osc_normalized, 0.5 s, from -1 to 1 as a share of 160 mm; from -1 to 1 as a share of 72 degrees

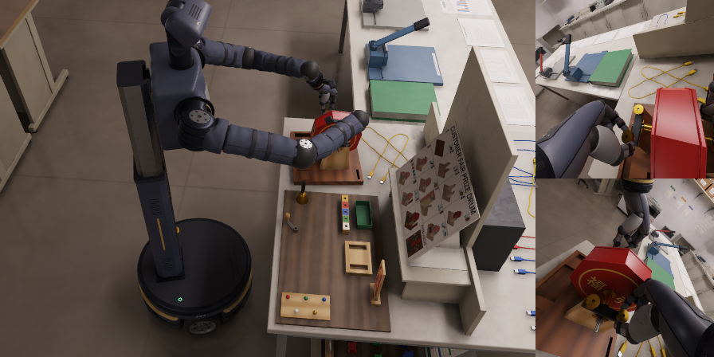R 646 -15 178, 0 2 -100, 28 96 2, 9, tips 16 30 124, 16 63 125, 7 45 63, -10 43 56, -22 42 51. L 609 148 198, -5 -21 -98, -86 -49 15, 10, tips 15 -29 124, 15 -63 125, 7 -45 62, -10 -43 56, -22 -41 51. Base. Camera 45 -1425 1535, 14 67 -73, 98 -18 2

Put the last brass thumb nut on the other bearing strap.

[0.000, 0.000, 0.000, 0.000, 0.000, 0.000, 1.00, 0.000, 0.000, 0.000, 0.000, 0.000, 0.000, 0.000, 0.000, 0.000, 0.000, 0.000, 0.000, 0.000, 0.000, 0.000, 0.003, 0.004, -0.086, -0.007, -0.012, 0.008, 1.00, 0.000, 0.000, 0.000, 0.000, 0.000, 0.000, 0.000, 0.000, 0.000, 0.000, 0.000, 0.000, 0.000, 0.000, 0.000, 0.000, 0.000, 0.000]
